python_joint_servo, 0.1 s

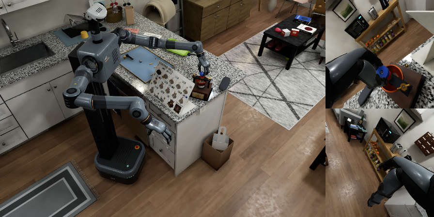R joints 52 93 -52 98 86 -51 20, 628 -446 399, 0 0 -100, 100 7 0, 96, tips 16 -13 122, 29 106 123, 6 107 124, -18 107 121. L joints 42 46 -19 56 74 -64 -39, 697 407 219, 0 -1 -100, -83 56 0, 37, tips 18 -18 123, 26 -71 125, 6 -70 125, -14 -43 57. Torso joints 925. Base. Camera 948 -1251 1494, -24 66 -71, 95 32 -2
right.servo_j([0.910, 1.616, -0.911, 1.705, 1.501, -0.890, 0.340])
right.gripper.move(0.096)
right.move_thumb(0.016, -0.013, 0.122)
right.move_index(0.029, 0.106, 0.123)
right.move_middle(0.006, 0.107, 0.124)
right.move_ring(-0.018, 0.107, 0.121)
left.servo_j([0.731, 0.798, -0.325, 0.979, 1.284, -1.120, -0.683])
left.gripper.move(0.037)
left.move_thumb(0.018, -0.018, 0.123)
left.move_index(0.026, -0.071, 0.125)
left.move_middle(0.006, -0.070, 0.125)
left.move_ring(-0.014, -0.043, 0.057)
torso.move(0.925)
base.move(0.000, 0.000, 0.000)

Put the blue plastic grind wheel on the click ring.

right.move_thumb(0.017, -0.012, 0.122)
right.move_index(0.029, 0.107, 0.123)
left.servo_j([0.727, 0.797, -0.325, 0.979, 1.283, -1.117, -0.685])
left.gripper.move(0.022)
left.move_thumb(0.019, -0.028, 0.123)
left.move_index(0.026, -0.065, 0.124)
left.move_middle(0.006, -0.067, 0.124)
